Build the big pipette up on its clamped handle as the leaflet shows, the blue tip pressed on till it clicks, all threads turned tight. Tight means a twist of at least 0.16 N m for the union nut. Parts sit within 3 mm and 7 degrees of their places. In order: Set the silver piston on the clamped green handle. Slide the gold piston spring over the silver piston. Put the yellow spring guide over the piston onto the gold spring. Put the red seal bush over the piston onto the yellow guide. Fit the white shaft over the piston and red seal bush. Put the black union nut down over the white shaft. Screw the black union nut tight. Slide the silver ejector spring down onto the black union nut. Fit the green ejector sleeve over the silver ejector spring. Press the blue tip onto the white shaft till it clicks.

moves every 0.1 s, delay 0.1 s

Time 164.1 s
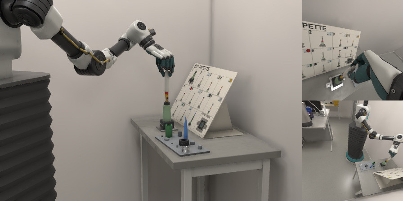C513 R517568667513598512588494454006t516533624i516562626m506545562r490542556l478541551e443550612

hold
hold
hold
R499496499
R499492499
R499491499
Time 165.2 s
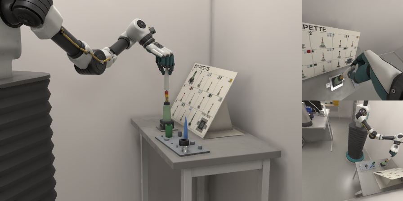C513 R517566667513598512588494454006t516533624i516562626m506545562r490542556l478541551e443549612

hold
hold
R498499499500500499500
R497500499499500498500t502510498i502487496r500501500
hold
R498499500
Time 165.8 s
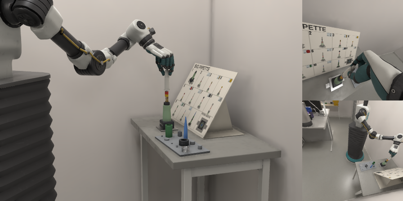C513 R516567666514598511588492454006t516532624i516561626m506545562r490543556l478541551e442550612

hold
Rt501512496i501489496
hold
R498499499
R497499499
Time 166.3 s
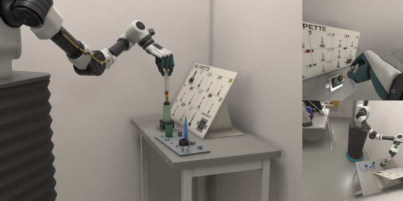C513 R516567667514598511588492454006t516532624i515561625m506545562r490543556l478541551e442550612

R497499500
hold
hold
hold
R500498499501500501500
R501499498502500503500
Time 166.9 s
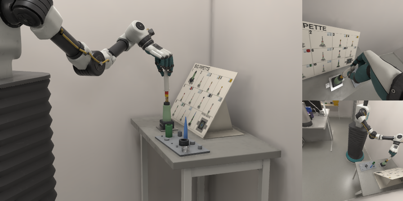C513 R516568667514598511588492454006t516532624i515561625m506545562r490543556l478541551e442550612

R501498498
R500498499501500501500
hold
hold
hold
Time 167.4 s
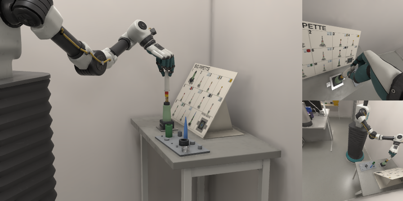C513 R517568666511599513588496454006t516532624i515561625m506545562r490543556l478541551e443549612

R497499500
hold
R498500499
R499500499t500511497
R499501499
hold
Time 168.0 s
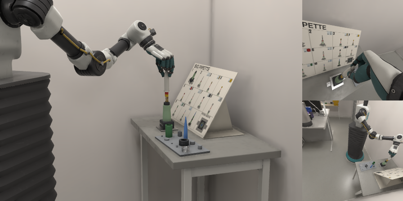C513 R516569666511599513588496454006t516532624i515561625m506545562r490543556l478541551e443550611

hold
hold
hold
R498503500
R498509500
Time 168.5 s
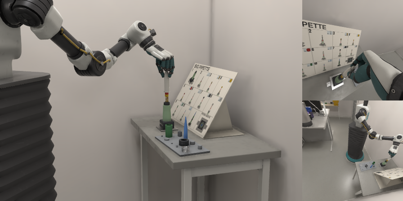C513 R516569666511598513588496454006t516532624i515561625m506545562r490543556l478541551e443550611

R498514499
R499515499
R499516499
R499514500
R498511500
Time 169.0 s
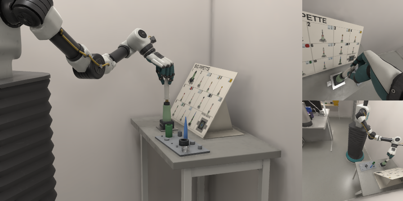C513 R517578666511599513588496454006t516532624i515561625m506545562r490543556l478541551e442553609

R498506500
R499502499
hold
hold
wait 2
R499500499
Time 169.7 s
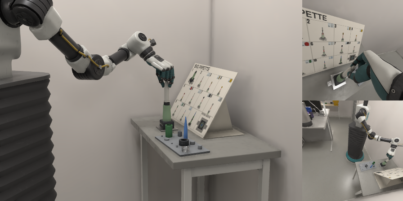C513 R517580666512598513588496454006t516532624i515561625m506545562r490543556l478541551e442553609

R500499499
R500499500
R498500501
R496500501
R495499500
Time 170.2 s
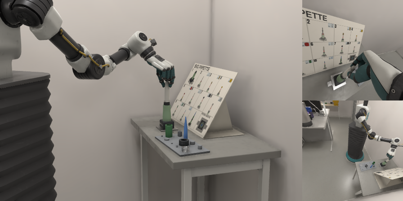C513 R517580667511598513588496454006t516532624i515561625m506545562r490543556l478541551e442553609

R496500498
R497500497
R499500497
R501500497
R501500499
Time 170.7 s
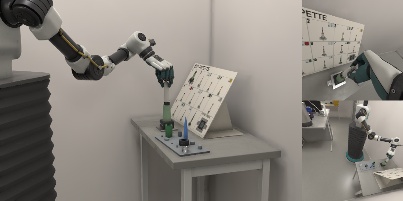C513 R516580666512598513588496454006t516532624i515561625m506545562r490543556l478541551e441554609

R501500501
R499500501
R497500500
hold
R498501499
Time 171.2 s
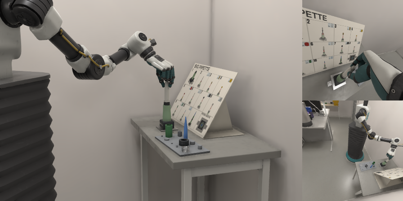C513 R517580667511598513588496454006t516532624i515561625m506545562r490543556l478541551e442553609

hold
hold
R498496500
R498493500
Rt500512497
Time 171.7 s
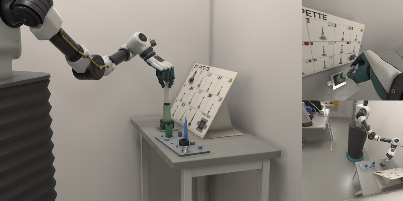C513 R516580666511599513588496454006t516532624i515561625m506545562r490543556l478541551e441553609

hold
R499497499
hold
hold
hold
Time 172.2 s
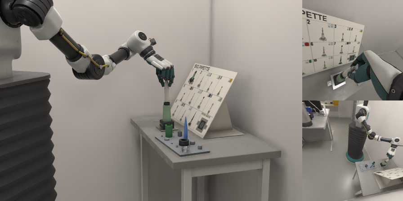C513 R517579666511599513588496454006t515532625i515561625m506545562r490543556l478541551e442553609

R498498500
hold
R497499501
R498500500
hold
R499501499
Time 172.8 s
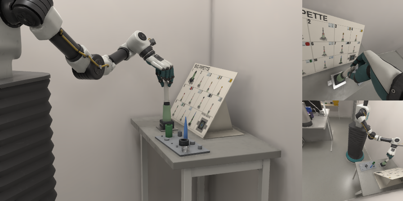C513 R516579667511599513588496454006t515532625i515561625m506545562r490543556l478541551e441553609

hold
R498501499
hold
hold
R499501500t501509498i501492498
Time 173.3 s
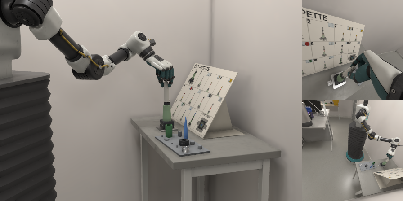C513 R516580667512598513588496454006t515532625i515561625m506545562r490543556l478541551e441553609

R500501499t500503499i500497499
Rt500499500i500501500
Rt500496500i500503500
Rt500495500i500505500
Rt500494500i500505500m500499505r500499502l500500503
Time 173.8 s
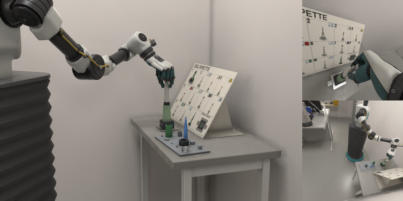C513 R517581667511599513588496454011t515529625i515565625m506545562r490543556l478541551e441553609

Rt500497500i499503500m500498507r500498506l500499503
Ri500501500m500500506r500499505l501498506
Rm500498505r500499503l500498504
Rm500499504r500500502l500500503
Rm500499504r500500502l500500502
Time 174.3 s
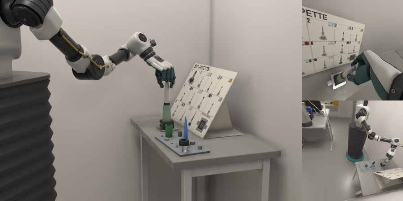C513 R516580667511599513588496454015t515526625i515568625m507543570r490541562l478539557e441553609

Rr500500502
Rr500500502
Rt501498500i500502500m500501501r500500502l500500501
hold
Rr500499501
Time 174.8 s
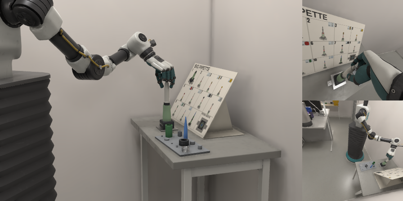C513 R516580667511599513588496454018t515524625i515570625m507543574r490541565l478539559e441553609

Rr500499501
R498498497t500499500i500501500
R495501490
R491505481501500499500t500497500i500503500
R486510471502500499500
R484512463503500498500t500496500i500504500
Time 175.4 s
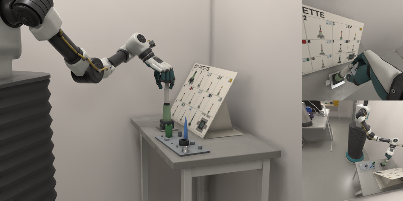C513 R514582661512598514588496454021t515522625i515572625m507544574r490540566l478539559e439561602

R483515457503500498500
R485516455504500498500t500496500i500504500
R489517453504500499500
R494518453503500499500t500496500i500503500
R501518454503501498500
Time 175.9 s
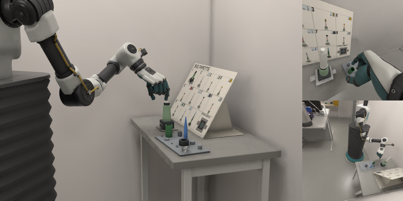C513 R508591638515597521588496453028t515518625i515577625m507544574r490540566l478539559e435576576

R507519454504501498500i500502500
R516517457504500498500
R523517460503500498500t500499500
R529516463503500498500
R531517466503500498500
